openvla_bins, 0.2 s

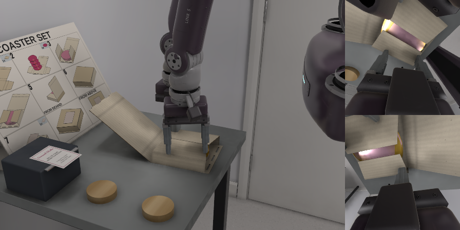R 9 29 1018, 1 92 40, -94 -13 32, 0. L 33 75 901, 4 88 47, 100 -3 -2, 75. Base. Camera 1340, 0 -91 -42

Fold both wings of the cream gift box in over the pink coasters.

128 128 128 128 128 128 0 139 125 133 135 78 99 203 128 128 128
